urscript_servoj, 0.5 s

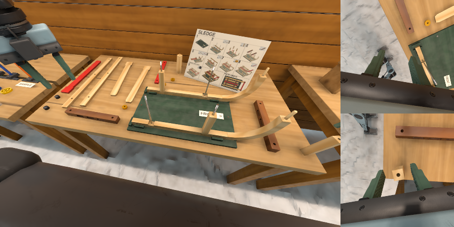R joints 138 71 -114 68 -61 95 71, 481 -539 174, -10 37 -93, 97 24 -1, 55. L joints 156 71 -103 111 -71 106 92, 420 383 310, 0 0 -100, 77 -64 0, 52. Torso joints 379. Base. Head 10 52. Camera 198 13 513, 60 11 -79, 18 -98 0
servoj([2.4025, 1.2454, -1.9822, 1.1832, -1.0718, 1.6498, 1.2436]) # right
rq_move(128) # right
servoj([2.7187, 1.2412, -1.7985, 1.9448, -1.2376, 1.8436, 1.6012]) # left
rq_move(135) # left
set_torso([0.379])
set_base([0.000, 0.000, 0.0000])
set_head([0.1783, 0.9104])

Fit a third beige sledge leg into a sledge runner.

servoj([2.3679, 1.2371, -1.9830, 1.1374, -1.0758, 1.6357, 1.1919]) # right
servoj([2.7184, 1.2404, -1.7990, 1.9445, -1.2378, 1.8435, 1.6014]) # left
